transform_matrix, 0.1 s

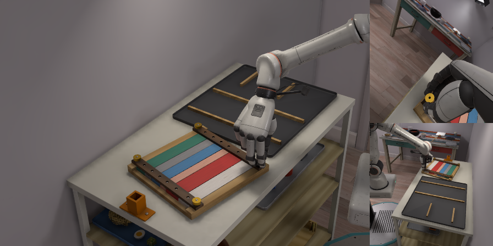R 468 163 61, -2 0 -100, 14 99 -1, 11, tips 21 49 176, 33 84 178, 9 80 177, -14 61 79, -31 59 72. Base. Camera 140 1529 1132, 33 -77 -55, -93 -36 -4
matrix: -0.990 0.137 -0.020 0.468 0.137 0.991 -0.002 0.163 0.020 -0.005 -1.000 0.061; gripper: 0.011; thumb: 0.021 0.049 0.176; index: 0.033 0.084 0.178; middle: 0.009 0.080 0.177; ring: -0.014 0.061 0.079; little: -0.031 0.059 0.072
base: 0.000 0.000 0.000

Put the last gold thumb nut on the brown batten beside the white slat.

matrix: -0.925 0.381 -0.002 0.468 0.381 0.925 0.009 0.165 0.005 0.007 -1.000 0.062; gripper: 0.001; thumb: 0.023 0.063 0.172; index: 0.031 0.074 0.175; middle: 0.009 0.079 0.176; little: -0.030 0.059 0.072
